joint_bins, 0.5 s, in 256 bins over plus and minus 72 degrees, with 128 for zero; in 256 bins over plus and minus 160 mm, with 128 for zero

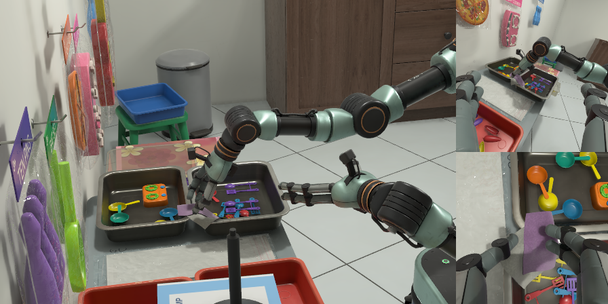R joints 65 -12 35 -17 -72 101, 796 -144 495, 49 -12 -86, -3 -99 11, 35, tips 0 -27 146, 12 25 147, -12 26 147. L joints 30 35 100 103 -71 56, 586 192 707, 40 -91 -13, -89 -42 19, 126, tips 0 75 145, 12 -74 147, -12 -74 147. Torso joints 226. Camera 915 1405 1329, -12 -90 -41, -99 15 -4

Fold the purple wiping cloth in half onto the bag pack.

130 126 118 118 136 133 73 128 128 128 128 128 128 128 128 128 128 128 128 128 128 128 255 128 128 128 128 128 128 128 128 128 128
